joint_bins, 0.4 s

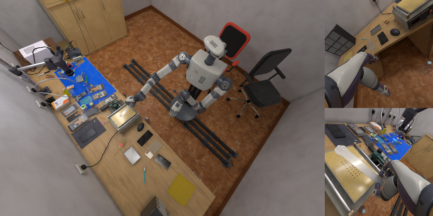R joints 48 27 -26 76 2 -100 85, 682 -378 149, 19 4 -98, 27 -96 1, 13, tips 17 27 107, 17 66 108, 7 44 68, -10 41 60, -21 40 54. L joints 25 -5 -43 120 -13 -114 36, 451 -16 158, 0 0 -100, -100 0 0, 96, tips 15 12 123, 21 -106 124, 4 -106 125, -13 -107 122, -28 -104 102. Torso joints 672. Base. Camera 949 129 1275, -37 -20 -91, -61 79 7

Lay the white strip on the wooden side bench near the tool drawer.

128 128 128 129 128 128 128 0 128 128 128 128 128 128 128 128 128 128 128 128 128 128 128 128 128 128 128 128 128 128 255 128 128 128 128 128 128 128 128 128 128 128 128 128 128 128 128 132 158 129
